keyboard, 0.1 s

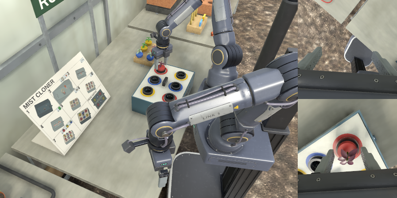R 90 878 1113, 0 100 -1, 77 1 64, 58. L 42 700 390, 0 100 0, -22 0 97, 110. Base. Camera 1025, 2 72 69, 100 -3 0

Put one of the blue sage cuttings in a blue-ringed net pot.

R> a1 r23 w3 L> d1
